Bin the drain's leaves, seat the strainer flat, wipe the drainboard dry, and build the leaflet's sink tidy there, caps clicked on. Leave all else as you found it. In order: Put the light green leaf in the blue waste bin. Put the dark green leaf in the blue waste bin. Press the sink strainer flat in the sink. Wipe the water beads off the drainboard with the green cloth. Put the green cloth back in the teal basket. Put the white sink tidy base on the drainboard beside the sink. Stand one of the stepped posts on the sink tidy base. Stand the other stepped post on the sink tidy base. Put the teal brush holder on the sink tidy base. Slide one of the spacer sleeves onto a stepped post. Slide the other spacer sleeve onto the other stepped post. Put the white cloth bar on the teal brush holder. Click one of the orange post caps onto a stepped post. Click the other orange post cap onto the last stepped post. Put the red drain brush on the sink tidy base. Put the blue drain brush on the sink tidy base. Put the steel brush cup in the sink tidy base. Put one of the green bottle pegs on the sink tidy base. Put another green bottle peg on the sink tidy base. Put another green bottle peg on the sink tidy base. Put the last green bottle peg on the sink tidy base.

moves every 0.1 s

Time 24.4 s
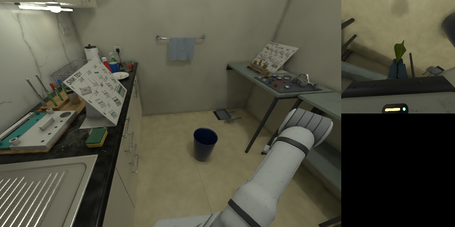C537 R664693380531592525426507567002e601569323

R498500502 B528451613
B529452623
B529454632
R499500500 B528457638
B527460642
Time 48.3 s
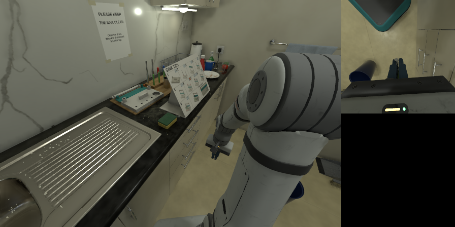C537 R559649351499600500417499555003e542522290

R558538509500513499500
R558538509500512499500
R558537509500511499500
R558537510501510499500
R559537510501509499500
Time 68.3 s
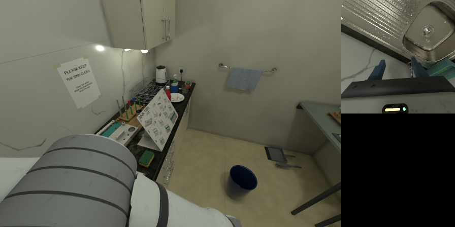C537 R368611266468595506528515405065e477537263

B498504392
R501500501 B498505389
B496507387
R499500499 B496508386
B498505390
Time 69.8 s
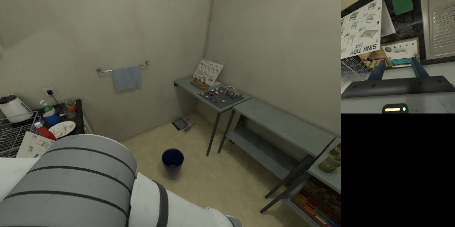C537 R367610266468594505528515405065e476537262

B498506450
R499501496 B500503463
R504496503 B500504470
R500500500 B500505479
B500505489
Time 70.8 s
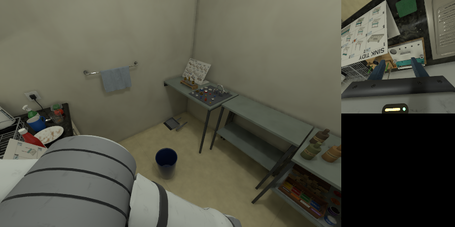C537 R367611265468595506528515405065e478537266

R500499498500499500500 B476502576
R500500498 B473502590
R500500498 B471500602
R500500499 B468499614
B467497623
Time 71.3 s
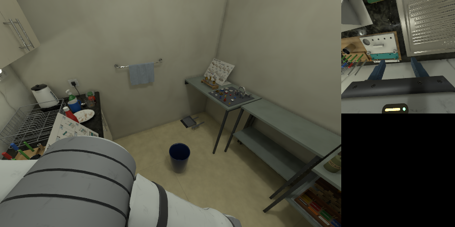C537 R367611264468595505529515405065e478537268

R501499498 B466496630
B465494635
R500500499 B464492636
B463490634
B464489631
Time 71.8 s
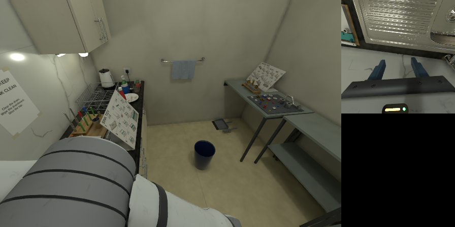C537 R367610264468595505529515405065e478537269

B465488626
B465484612
R503498501 B466483603
B470483596
R497503503500500500500 B470479582
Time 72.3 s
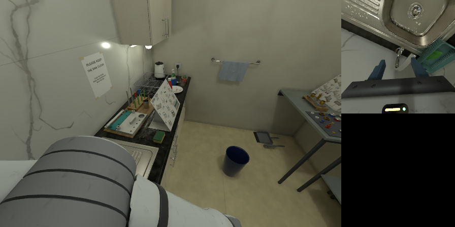C537 R368611264468595505529515405065e479537267

R501501503 B468475562
B474476557
R499500502 B479477550
R495505506 B480473530
R504498502 B483471520
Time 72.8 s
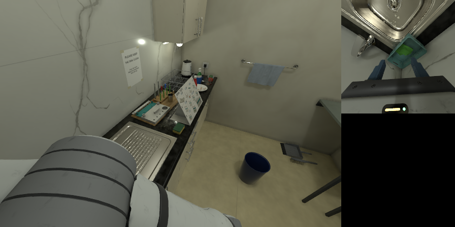C537 R368611265468594506529516405065e478537266

B489471516
B493470507
hold
hold
R501499501
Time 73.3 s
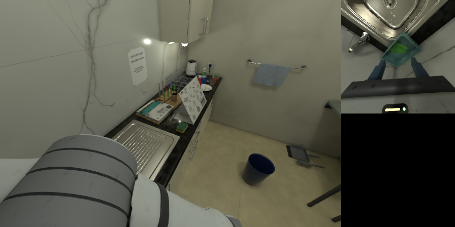C537 R368611265468594506529515405065e478536265

hold
hold
hold
hold
hold
hold
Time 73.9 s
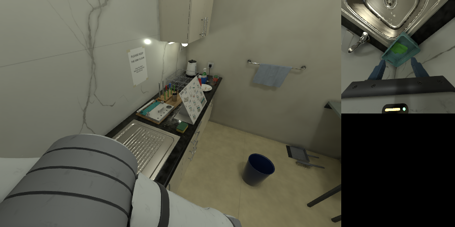C537 R368611265468594505529515405065e478536265

R491510499499506502500 B500500500
R482521498498512505500
R476528499497515506500
R475529498497516506500
R475529497497517507500
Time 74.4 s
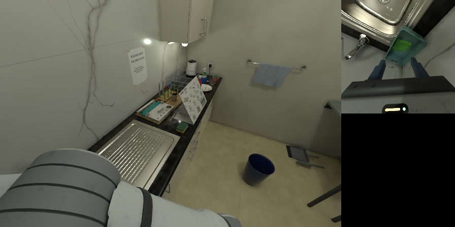C537 R359621265462592509508513401065e471542263

R475529498497517507500
R476528498497516507500
R476528498497516507500
R476528498497517507500
R476528499497517507500
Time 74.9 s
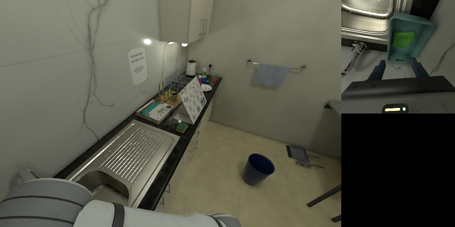C537 R346637263456588517475506403065e459554260

R478527499497516507500
R479527499497515506500
R478530498498509504500
R477534497
R480531498
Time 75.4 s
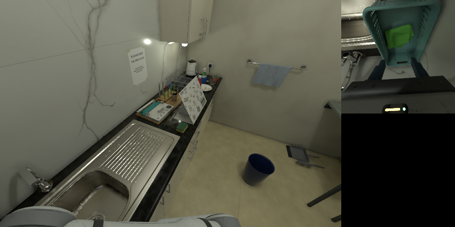C537 R333653262453585523456500410065e448570257

R485525498
R492513499
R498504500
hold
hold
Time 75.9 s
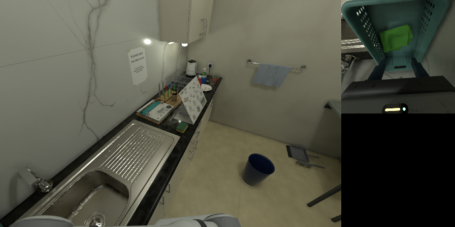C537 R329660262452585523456500410065e444578257

R497515504498501495500
R495531507495501490500
R494542508494500489500
R496542506495500492500
R499536503497500495500
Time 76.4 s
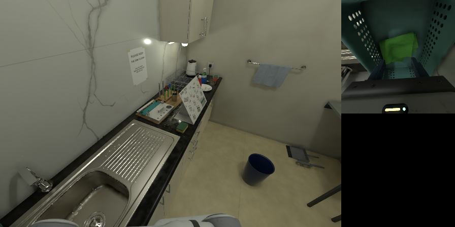C537 R328676264465592517455500411065e438596260

R500527501
R500519500
R500513500
R500508500
hold
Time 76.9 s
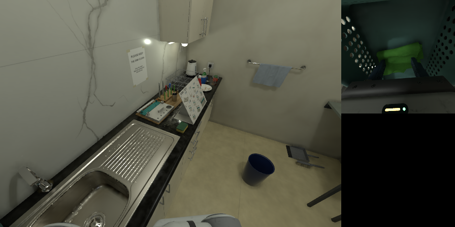C537 R327686265467593516455500411065e436604260

hold
hold
R500501500
R500502500
hold
hold
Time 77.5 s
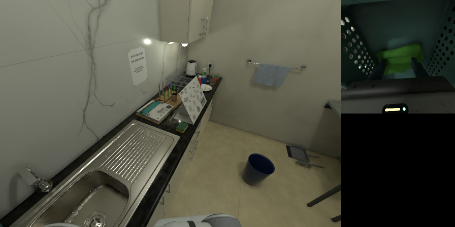C537 R327686265467593516455500411065e436605260

hold
R500501500500500500490
R500501500500500500490
R500501500501500500490
R500501501501500500490
R500501500500500500490
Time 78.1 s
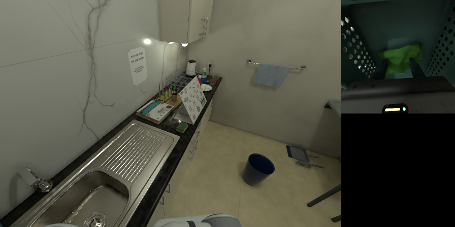C537 R327686265466593517455500411051e436604260

R500501501500500500490
R501501501500500500490
R501501500500500500490
R500501500500500499490
R500501501500500499490
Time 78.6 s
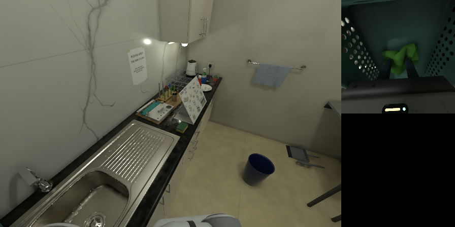C537 R327686265466593517455500411035e436604260

R500501501500500500490
R500501501500500500490
R500502500500500500490
R500502500500500500490
R501502500500500500492
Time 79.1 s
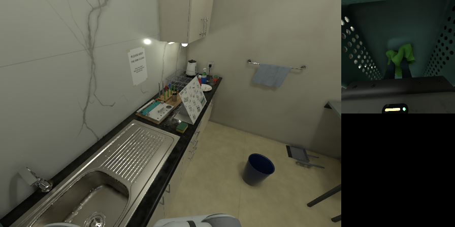C537 R327686265466593516455499411014e436604260

R500502500500500499493
R500503500500500499494
R500503500500500500494
R501503501500500500494
hold
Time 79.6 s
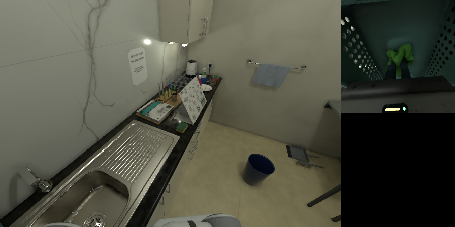C537 R327686265466593516455499410011e436604260

hold
R502490500
R504476498
R505462497
R507454497
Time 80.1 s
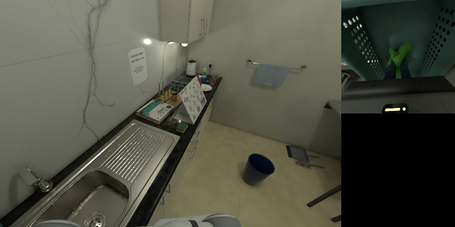C537 R329677264466593516455500410011e438596260

R507452497
R506454497
R505462497
R504471498
R503485499
